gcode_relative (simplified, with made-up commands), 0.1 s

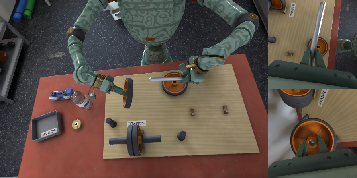R 601 -45 208, 13 85 -52, -52 -39 -76, 34. L 493 218 193, 2 -43 -90, -99 -14 5, 17. Base. Camera 876 172 937, -37 -22 -90, -17 97 -17

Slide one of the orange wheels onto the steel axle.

T1 G91 G1 X0.9 Y-0.3 Z7.4 A4.4 B1.6 C-0.4 S24.6
T2 G91 G1 X-5.1 Y-11.5 Z6.6 A-0.3 B0.2 C0.0 S0.0
